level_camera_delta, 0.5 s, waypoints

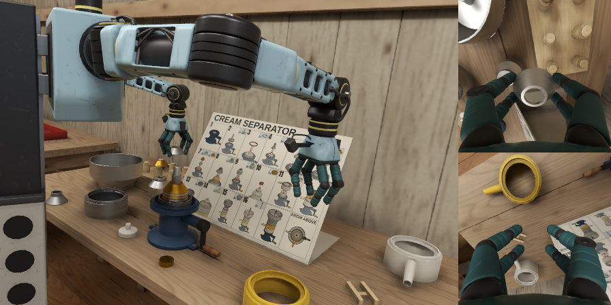R 204 242 716, 0 100 0, -49 0 87, 37, tips 19 -26 132, 19 27 131, -19 26 131, -19 -25 131. L -180 312 1298, 0 100 2, 74 -1 67, 53, tips 19 34 131, 19 -35 131, -19 -36 131, -19 35 131. Base. Camera 473, 2 22 97, 100 -9 0

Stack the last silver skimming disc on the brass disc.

R500500500500500500500t500500500i500500500m500500500r500500500 L535442279498521500485t500489499i500517497m500517497r500484497 B500500500
